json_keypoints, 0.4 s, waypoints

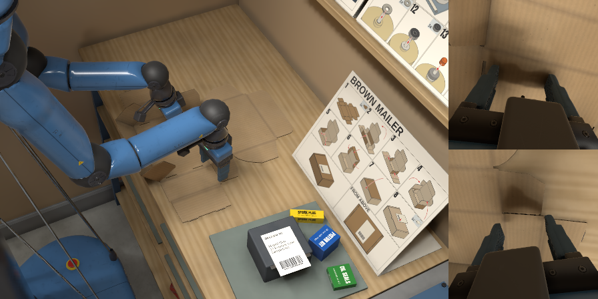R 513 -138 45, 4 10 -99, 20 -98 -9, 65. L 490 67 18, 24 1 -97, 5 -100 0, 73. Base. Camera 95 -1051 1255, 29 59 -75, 90 -43 1
{"right": {"points": [507.6, -150.7, 163.8, 504.2, -96.7, 48.5, 521.1, -179.9, 40.6]}, "left": {"points": [461.3, 65.4, 134.2, 491.8, 20.2, 17.6, 487.5, 113.2, 17.6]}, "base": [0.0, 0.0, 0.000]}

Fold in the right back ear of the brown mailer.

{"right": {"points": [553.6, -147.3, 161.4, 553.5, -87.0, 46.3, 553.9, -186.3, 37.4]}, "left": {"points": [460.5, 65.9, 123.3, 490.2, 20.4, 6.6, 485.8, 113.8, 6.5]}}
